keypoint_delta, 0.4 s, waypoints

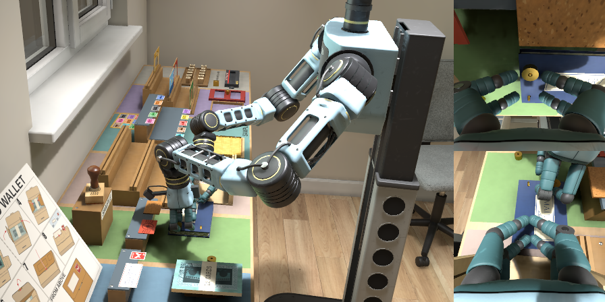R -28 751 1289, 1 71 -71, -100 0 -2, 0, tips 18 -6 130, 19 7 130, -19 8 130, -19 -5 130. L -61 781 1175, 18 98 -1, 2 0 100, 29, tips 18 23 109, 19 -23 109, -19 -22 109, -19 22 109. Base. Camera 795, 2 42 90, 100 -6 0

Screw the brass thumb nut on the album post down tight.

R500502500500501500500501500t500501499i500497498m500497499r500503499 L498501501499500489500500509t500494500i500505500m500505501r500495500 B500500500
